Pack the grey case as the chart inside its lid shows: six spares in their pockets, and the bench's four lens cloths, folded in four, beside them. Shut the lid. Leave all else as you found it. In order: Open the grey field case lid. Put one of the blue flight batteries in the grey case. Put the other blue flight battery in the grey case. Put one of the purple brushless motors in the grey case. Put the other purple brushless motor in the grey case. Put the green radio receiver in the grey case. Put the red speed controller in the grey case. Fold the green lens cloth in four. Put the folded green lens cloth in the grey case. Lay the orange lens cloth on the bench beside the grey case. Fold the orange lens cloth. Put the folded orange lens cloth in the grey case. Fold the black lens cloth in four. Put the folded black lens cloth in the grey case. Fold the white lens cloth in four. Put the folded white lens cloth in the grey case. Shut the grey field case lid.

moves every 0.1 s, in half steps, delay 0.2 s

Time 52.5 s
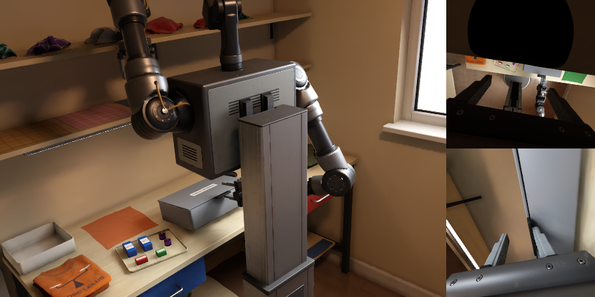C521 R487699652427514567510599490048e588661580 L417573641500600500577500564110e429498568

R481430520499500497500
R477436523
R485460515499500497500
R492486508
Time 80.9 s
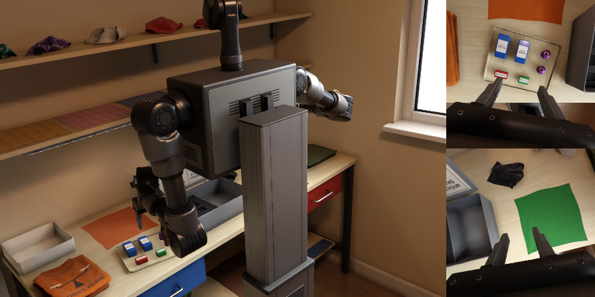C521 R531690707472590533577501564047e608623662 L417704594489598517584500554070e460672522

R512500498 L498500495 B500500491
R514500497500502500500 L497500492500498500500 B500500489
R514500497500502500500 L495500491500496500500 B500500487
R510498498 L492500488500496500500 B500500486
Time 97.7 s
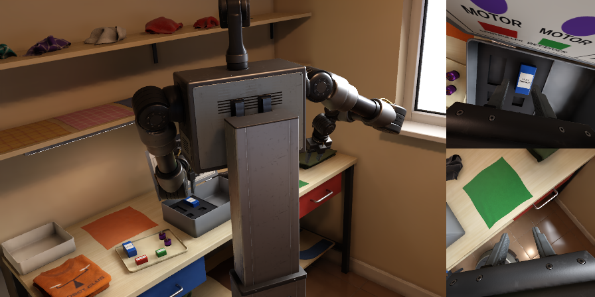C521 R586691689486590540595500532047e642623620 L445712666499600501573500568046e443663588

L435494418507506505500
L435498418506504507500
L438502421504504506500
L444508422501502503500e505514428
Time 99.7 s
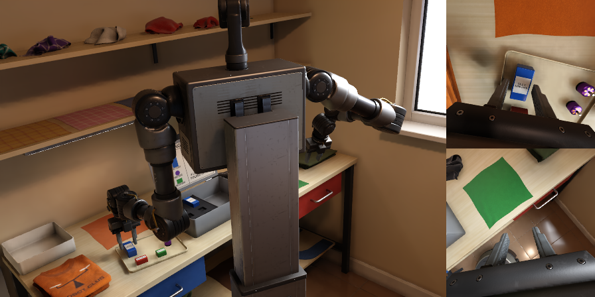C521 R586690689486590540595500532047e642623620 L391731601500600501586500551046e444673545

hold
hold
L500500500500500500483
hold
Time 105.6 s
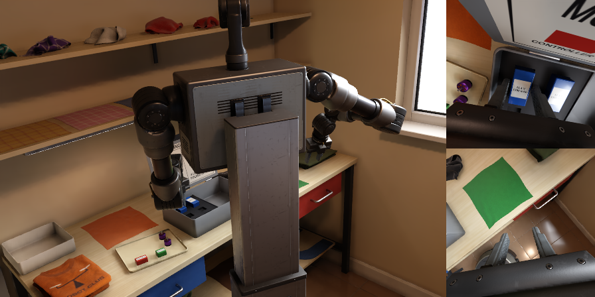C521 R586690689486590540595500532047e642623620 L435722657500600500573500568045e440666580

L483450443508506508500
L489470413511508509500
L492488397509508508500e502526388
L486500394e505518391
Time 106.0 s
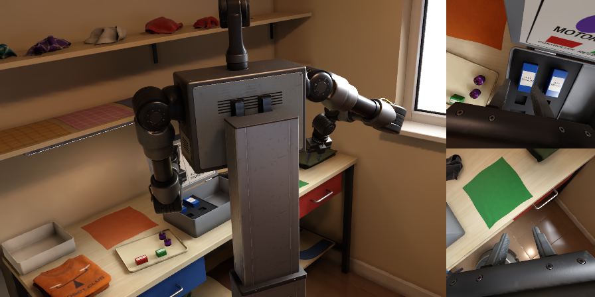C521 R586691689486590540595500532047e642623620 L433711652497600503575500567042e439669573

L479512396501502503500e506512394
L477520401
L479528413498500499500
L484540426495500496500
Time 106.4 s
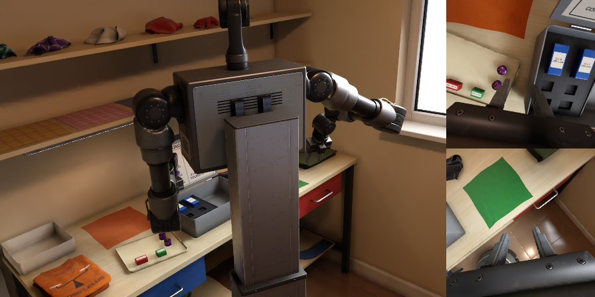C521 R586690689486590541595500532047e642623620 L430710630493599508577500564042e440673550

L492562442491500492500
L498582458485500489500
L500578478488500493500
L501564494
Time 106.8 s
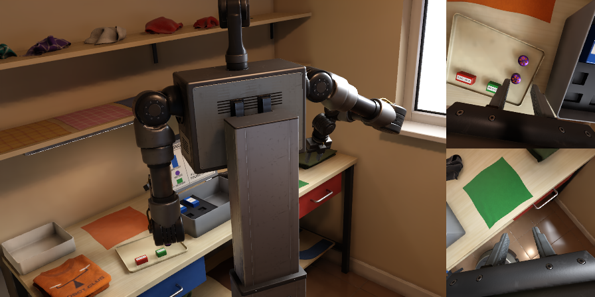C521 R586690689486590541595500532047e642623620 L427719614496600505577499564042e445673536

L498544499
L499530497
L501516498
hold
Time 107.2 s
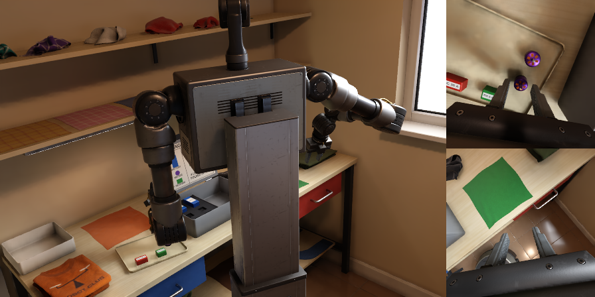C521 R586691689486590540595500532047e642623620 L427733611500600500577500564042e445673536

hold
L499500502500500500479
hold
hold
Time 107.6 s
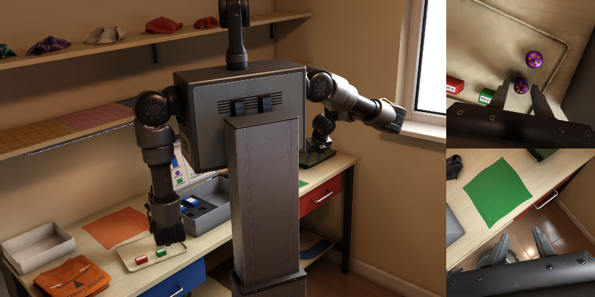C521 R586690689486590540595500532047e642623620 L427735611500600500577500564042e445673536

hold
hold
L500500500500500500492
hold
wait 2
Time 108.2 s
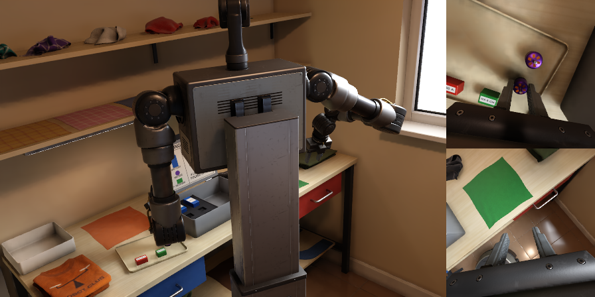C521 R586690689486590540595500532047e642623620 L427735611500600500577500564027e444673536

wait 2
L500492500
L500482500
L500466500e500500496
L500450500e496500494
L502428505505500504500
L502416512508500508500
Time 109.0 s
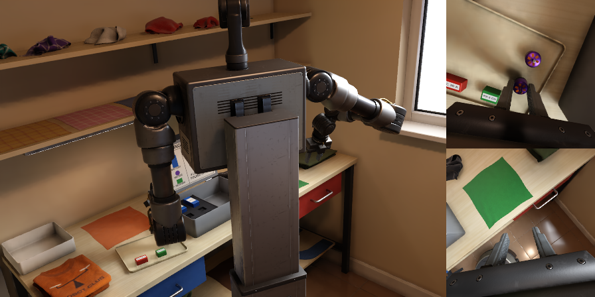C521 R586691689486590540595500531047e642623620 L427731611500600500577500564027e445673536

L505422519509500508500
L508434527510500507500
L518456538507500505500
L528472551
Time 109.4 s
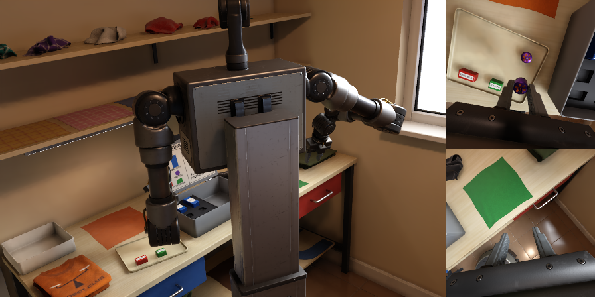C521 R586690689486590540595500532047e642623620 L428716613495600505577501564027e440673535

L540482565
L547488572
L552494572499498497500
L557498570
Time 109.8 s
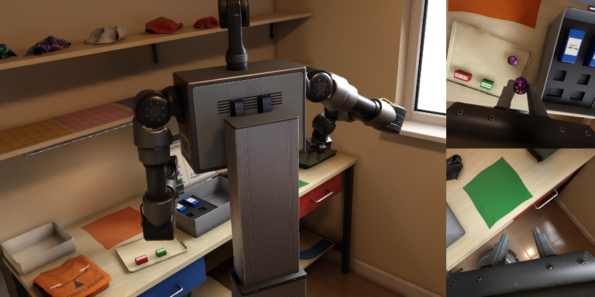C521 R586690689486590541595500531047e642623620 L433708624493599508577501564027e437673544

L563502571497496497500
L565506571496496494500
L567508572494496493500
L564512569496496494500
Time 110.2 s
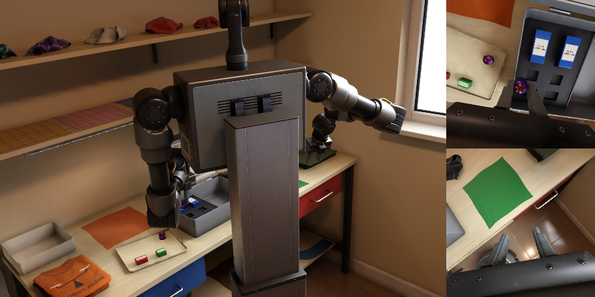C521 R586690689486590540595500531047e642623620 L445708639494600506576501565027e439672561

L553516555495496496500
L540522539495496496500
L522538520497498497500
L507552505499498497500
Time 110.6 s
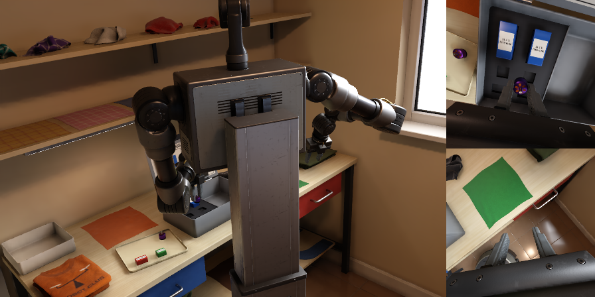C521 R586691689486590540595500531047e642623620 L458711653498600502574501567027e446668576

L500544500
L498526499
hold
hold
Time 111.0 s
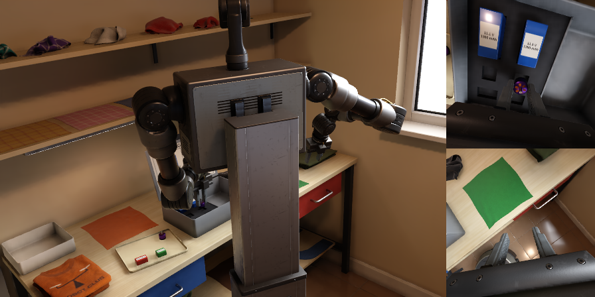C521 R586690689486590540595500532047e642623620 L461720656500600500573501569027e448666579

hold
hold
L500502500
L502504501
L502508501
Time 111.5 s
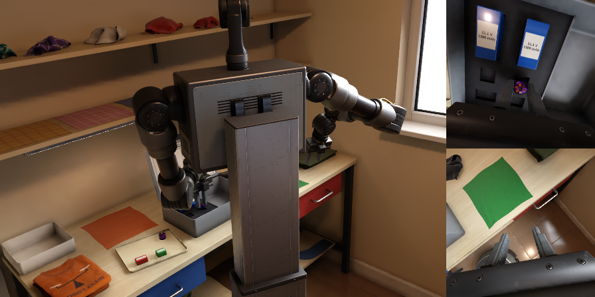C521 R586690689486590540595500532047e642623620 L461721656500600500573500568027e448667579

L501512498
L501512498
L500510500
L500508500
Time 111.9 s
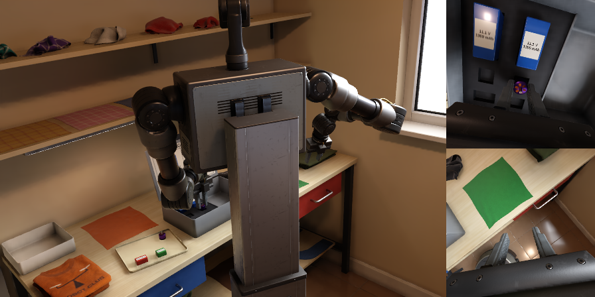C521 R586691689486590540595500531047e642623620 L461723656499600500573501568027e448666579

L498506499
hold
hold
L500500500
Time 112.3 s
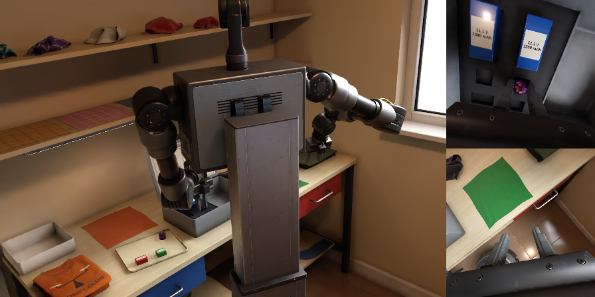C521 R586690689486590540595500532047e642623620 L461724656500600500573500568027e448666579

hold
hold
L500500500500500500515
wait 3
L500490500
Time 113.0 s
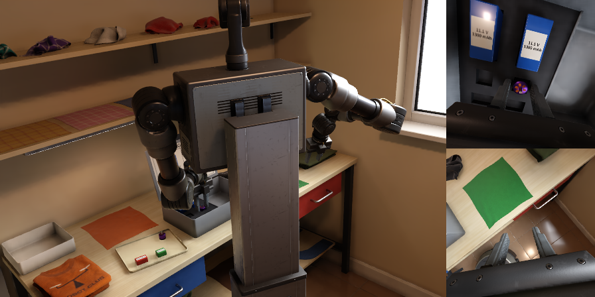C521 R586690689486590540595500532047e642623620 L461725656500600500573500568042e448666579

L500470500
L495452496
L485438489
L469444476504502502500
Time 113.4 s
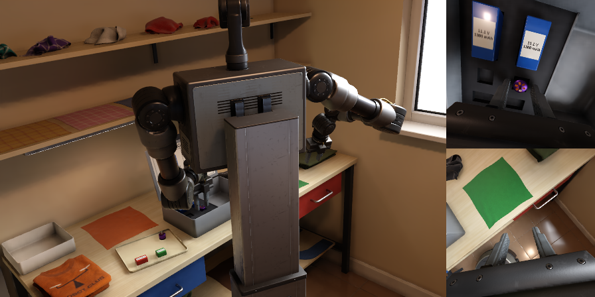C521 R586690689486590540595500532047e642623620 L461722656500600500573500568042e448667579

L453462463505504504500
L436482451507506505500
L422490443506506507500
L417494439506506507500
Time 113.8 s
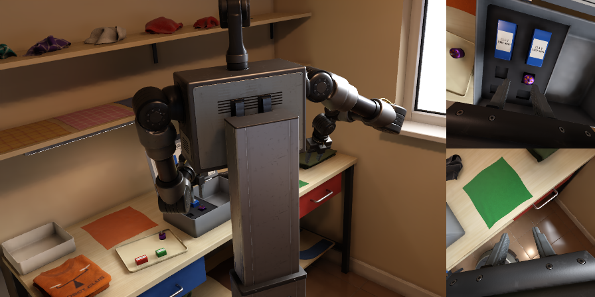C521 R586691689486590540595500532047e642623620 L455711651498600502574500567042e445669574

L418496437506504507500
L420502438505502504500
L419512440
L428526445
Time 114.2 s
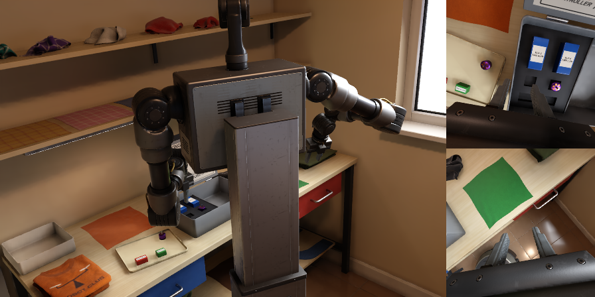C521 R586690689486590540595500532047e642623620 L439709639494600507577500564042e438672559

L440536453496500498500
L455554463493500495500
L474576474487500490500
L487582484486500492500
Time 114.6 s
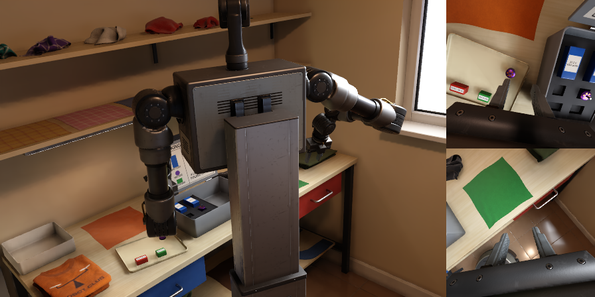C521 R586690689486590540595500532047e642623620 L424714627494600508577500564042e438673547

L496568494
L498550499498500499500
L500538500
L500524500
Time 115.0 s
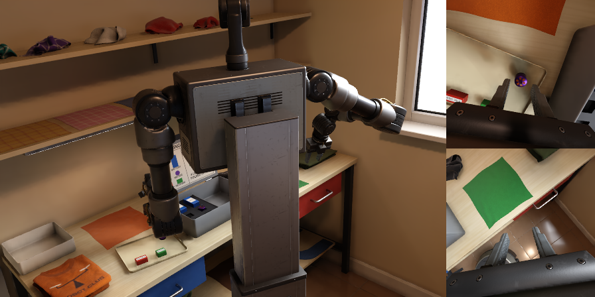C521 R586691689486590540595500531047e642623620 L420729623500600500577500564042e441673548

hold
hold
L500500500500500500478
hold
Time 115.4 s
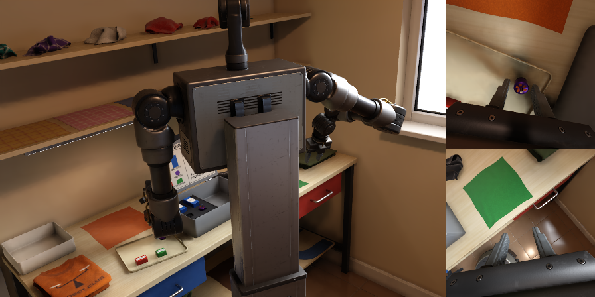C521 R586690689486590540595500532047e642623620 L420735623500600500577500564042e441673548

hold
hold
hold
hold
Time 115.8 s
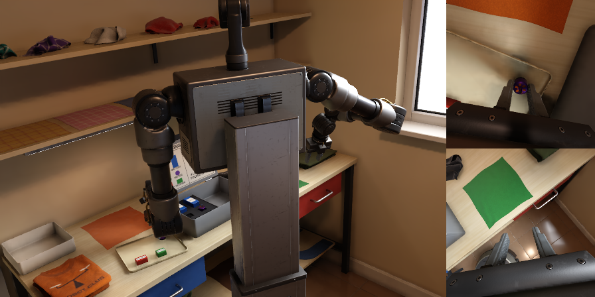C521 R586690689486590540595500532047e642623620 L420735623500600500577500564027e441673548

L500498500500500500492
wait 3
L500492500
L500482500
L500468500
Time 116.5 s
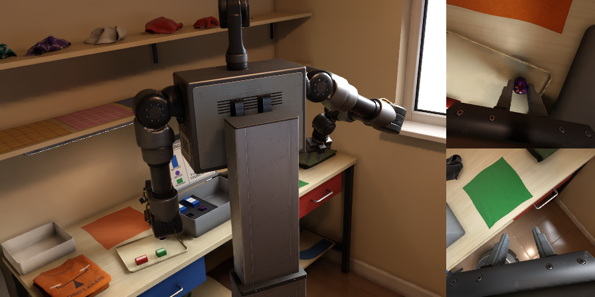C521 R586690689486590540595500532047e642623620 L420735623500600500577500564027e441673548

L500452500
L503426503505500504500
L507408509509500508500e493500491
L514416513511500509500e489500495
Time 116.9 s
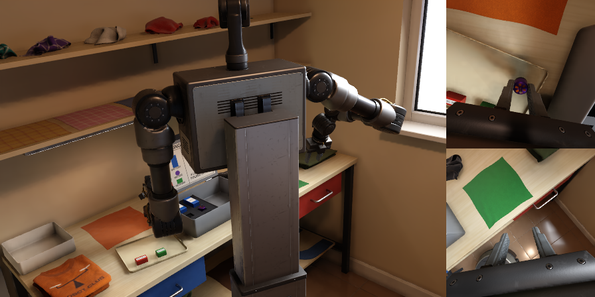C521 R586690689486590540595500532047e642623620 L420728623500600500577500564027e441673548

L523436518509500508500e486500503
L541456532e484498522
L558472547
L570486554499500497500
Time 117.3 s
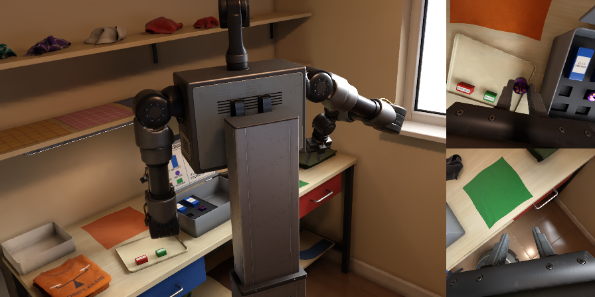C521 R586690689486590540595500531047e642623620 L423712626493600507577500564027e439673547

L579496555496498494500
L581512554492494492500
L575528549491492492500
L549550532492492492500
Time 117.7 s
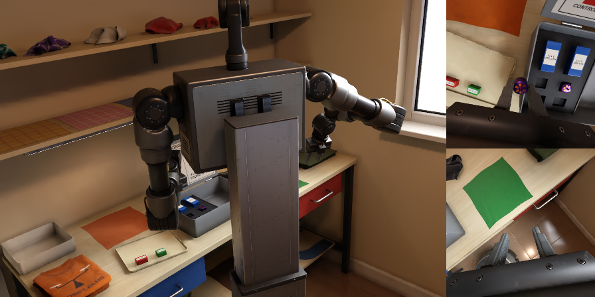C521 R586690689486590540595500531047e642623620 L437708636494600506576500565027e439672557

L522562514494494493500
L506550502
L500526500
L499510497
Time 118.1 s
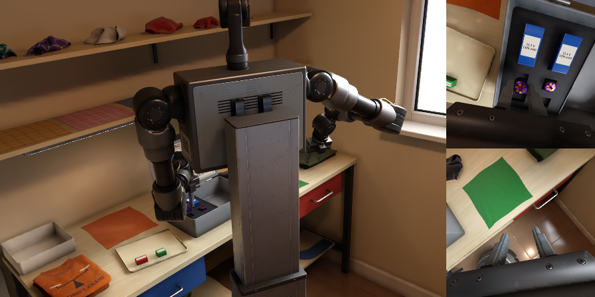C521 R586691689486590540595500531047e642623620 L448717644499600500573501568027e443670566

hold
hold
hold
hold
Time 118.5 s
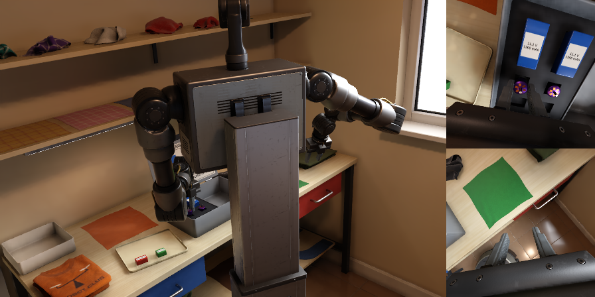C521 R586690689486590540595500532047e642623620 L448721643500600500573500569027e444671566

L500502500
L500504500
L500508500
L500510500
L500512500
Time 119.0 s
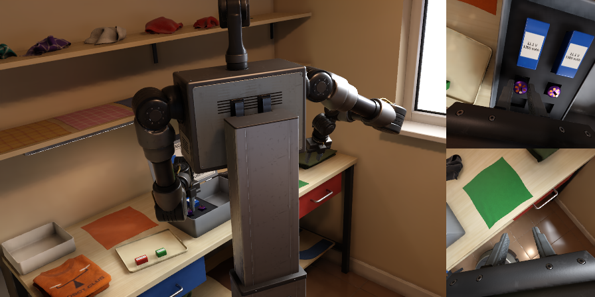C521 R586690689486590540595500532047e642623620 L448721643500600500573500569027e444671566

L500510500
L500508500
L500506500
hold
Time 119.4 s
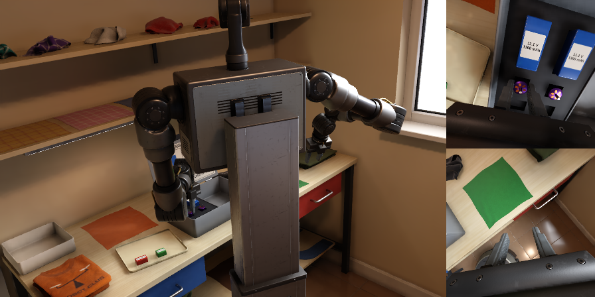C521 R586690689486590540595500532047e642623620 L448724644500600500573500569027e444671566

hold
hold
L498500499500500500515
hold
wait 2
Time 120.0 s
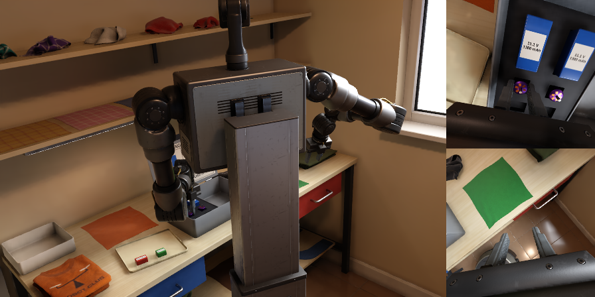C521 R586690689486590540595500532047e642623620 L448725644500600500573500569027e444671566

hold
hold
L501488498
L501470498
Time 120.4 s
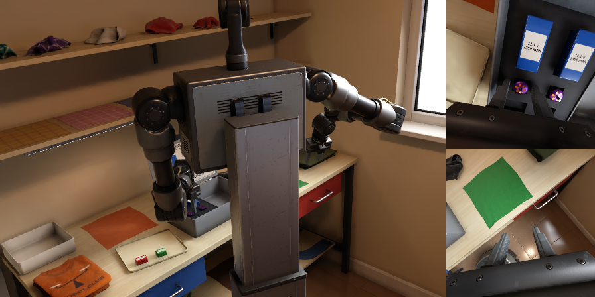C521 R586690689486590540595500532047e642623620 L448725644500600500573500569042e443671566

L495452496502502501504
L486436487
L479440463505504504500
L476458433509508508500
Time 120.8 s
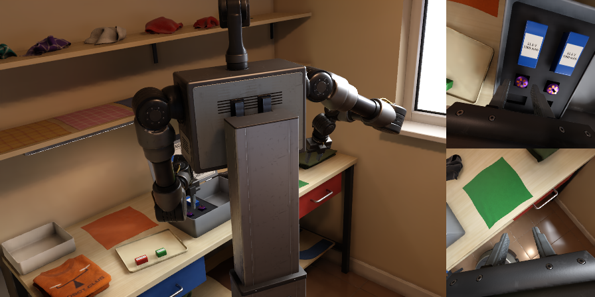C521 R586691689486590540595500532047e642623620 L447717643499600501573500568043e443671565

L472480412511508511500
L466494407508506508500
L459502408
L454510413
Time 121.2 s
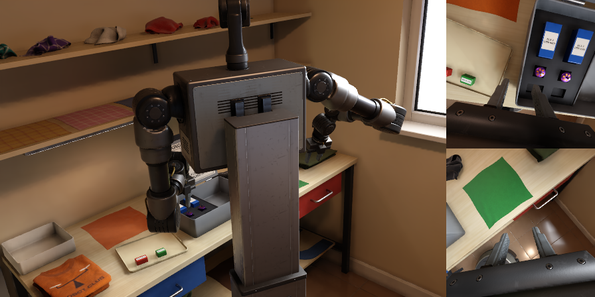C521 R586691689486590540595500532047e642623620 L442709629494600507576500565046e439673552

L452516414
L452520419
L452526423498504499500
L458534434496510498500
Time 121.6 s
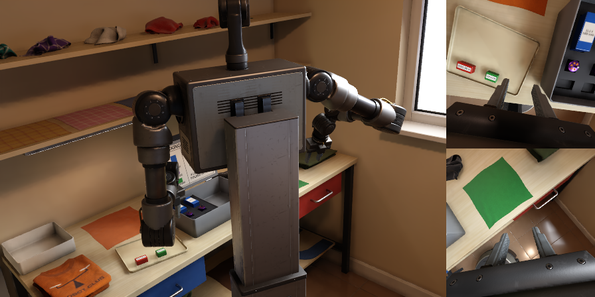C521 R586691689486590540595500532047e642623620 L433712611494599508577500564046e437672532

L465548444491516496500
L470566453486522492500
L479572467488520493500
L491566485
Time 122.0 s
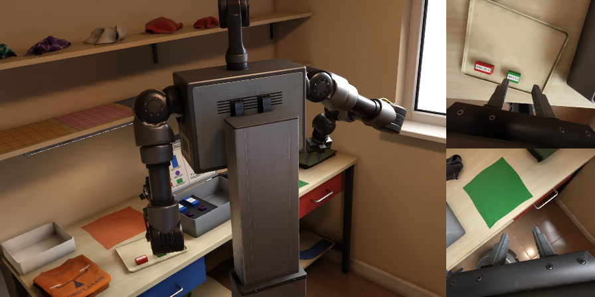C521 R586690689486590541595500531047e642623620 L425720597497600504582500557046e445670520

L497552497
L498538499
L500524500500500500500
L500510500
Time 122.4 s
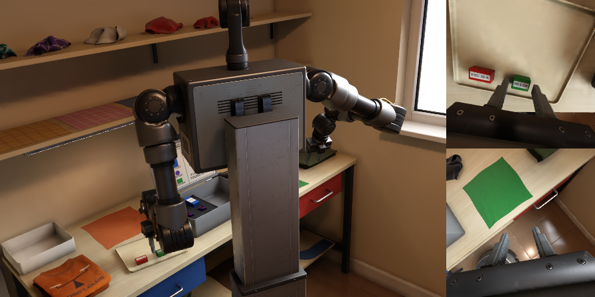C521 R586690689486590540595500532047e642623620 L423733594500600500586500552046e451670522

hold
hold
L501500498500500500481
hold
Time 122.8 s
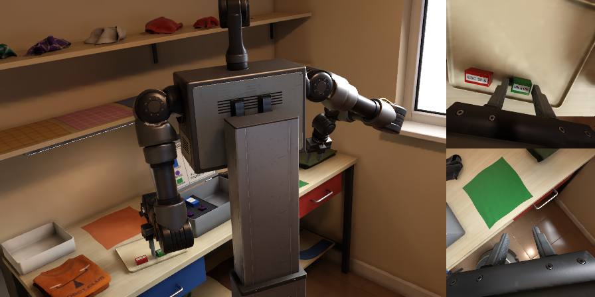C521 R586691689486590540595500532047e642623620 L423735594500600500586500551046e451670522

L500500500
hold
hold
hold
hold
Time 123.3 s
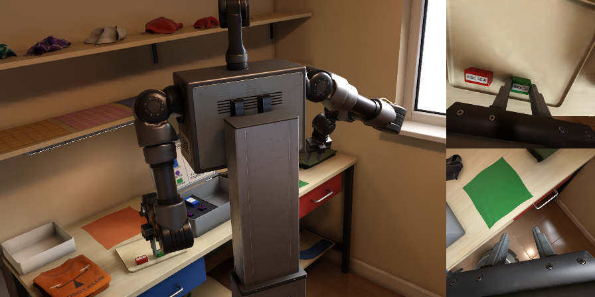C521 R586690689486590540595500532047e642623620 L423735594500600500586500551035e451670522

hold
L500492500
L500482500
L500468500
L501454503500498500500
L513440514504494502500
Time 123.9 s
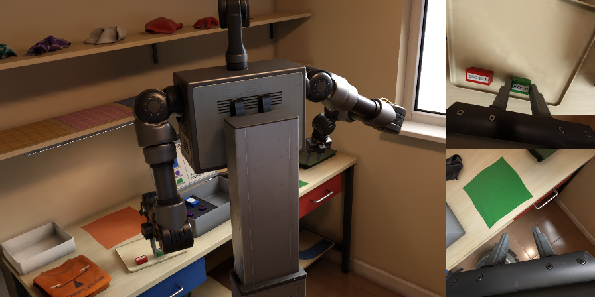C521 R586690689486590540595500532047e642623620 L423733594500600500586500551035e451670522

L529432530507490505500
L536434537507486505500e455504505
L538442542507486505500e458506517
L541454546507486503500
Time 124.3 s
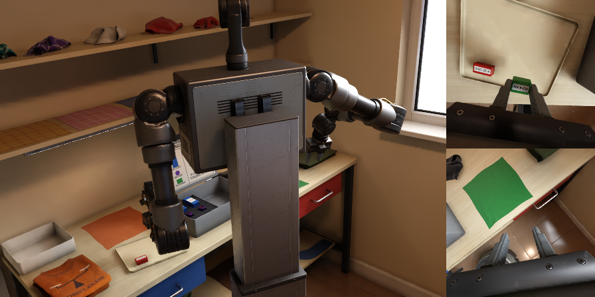C521 R586690689486590540595500532047e642623620 L426721597498600503584500555035e447670520

L544464549507488503500
L544474554506492502500
L547480559
L547486563
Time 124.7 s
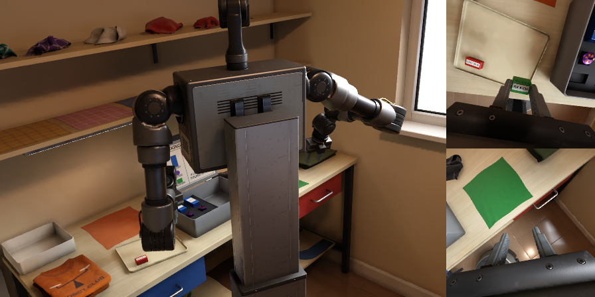C521 R586690689486590540595500532047e642623620 L434711606494600507578500563035e438671526

L550488567
L554494567499500497500
L557498566497498497500
L565504567495496496500
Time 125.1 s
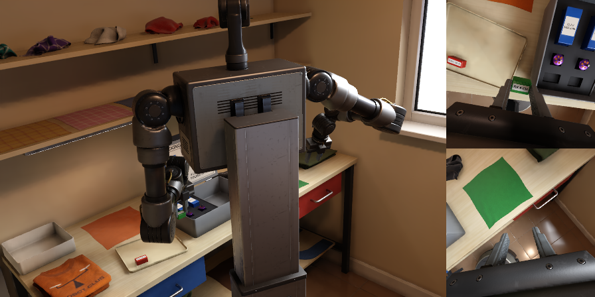C521 R586690689486590540595500531047e642623620 L444708619493599508577500564035e436673541

L570506571496496494500
L570510571494496493500
L564512564494496493500
L554516551495496496500
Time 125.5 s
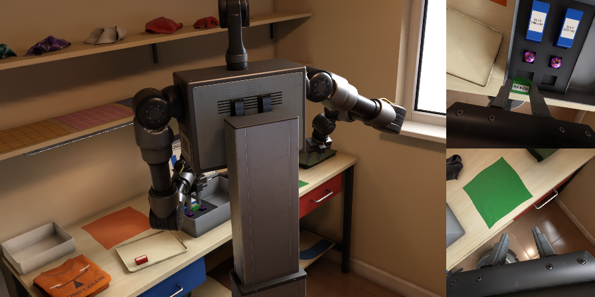C521 R586690689486590540595500531047e642623620 L457708634495600505575500566035e442672558

L539522536497496497500
L522538520497498497500
L508552508
L500544500501500498500
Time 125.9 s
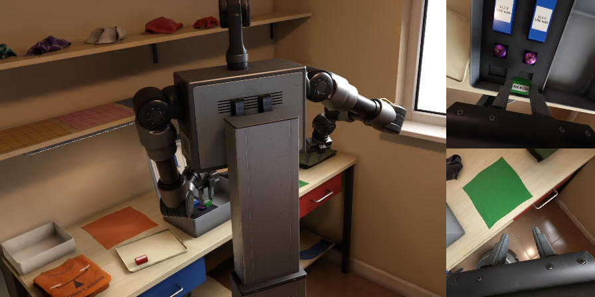C521 R586691689486590540595500531047e642623620 L468712645498600501573501568035e449669571

L498526499
hold
hold
hold
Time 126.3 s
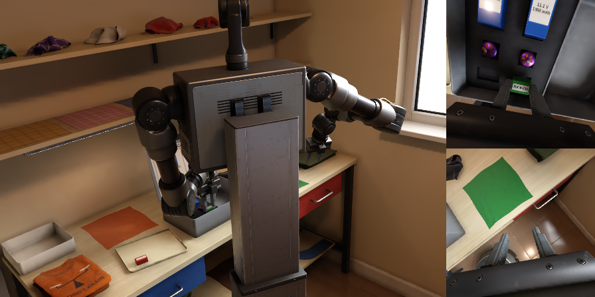C521 R586690689486590540595500532047e642623620 L469721646500600500573500568035e449669571

L501502498
L503504497
L503508497
L501512498
L500512500
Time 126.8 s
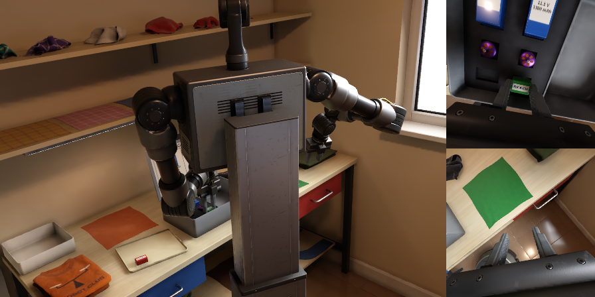C521 R586690689486590540595500532047e642623620 L470721646500600500573500568035e449669571

L499510502
L500508500
L500506500
hold
